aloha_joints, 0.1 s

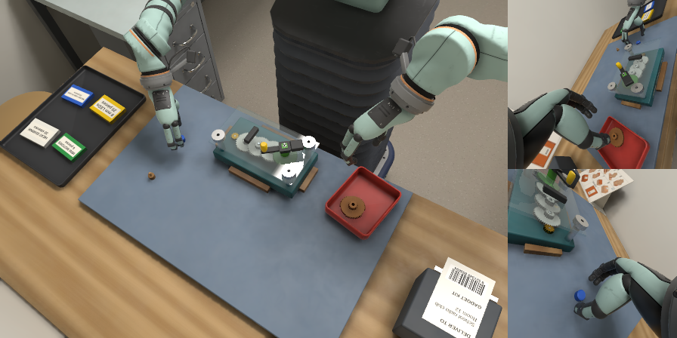R joints 18 36 -20 107 68 -80 15, 449 -195 868, -1 0 -100, 77 64 -1, 45, tips 13 12 104, 17 69 105, 3 70 105. L joints 45 78 -55 140 65 -69 72, 368 192 990, 0 0 -100, -88 48 0, 40, tips 13 -13 105, 18 -65 105, 3 -65 105. Torso joints 313. Base. Camera 738 277 1558, -37 -34 -86, -55 83 -10
[0.787, 1.360, -0.952, 2.447, 1.142, -1.211, 1.252, 0.50, 0.013, -0.013, 0.105, 0.018, -0.065, 0.105, 0.003, -0.065, 0.105, 0.309, 0.626, -0.356, 1.865, 1.180, -1.398, 0.260, 0.56, 0.013, 0.012, 0.104, 0.017, 0.069, 0.105, 0.003, 0.070, 0.105, 0.313, 0.000, 0.000, 0.000]

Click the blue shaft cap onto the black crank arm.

[0.787, 1.360, -0.953, 2.447, 1.142, -1.211, 1.252, 0.50, 0.013, -0.013, 0.105, 0.018, -0.066, 0.105, 0.003, -0.065, 0.105, 0.307, 0.624, -0.357, 1.859, 1.175, -1.391, 0.253, 0.51, 0.013, 0.015, 0.104, 0.017, 0.064, 0.105, 0.004, 0.067, 0.105, 0.313, 0.000, 0.000, 0.000]
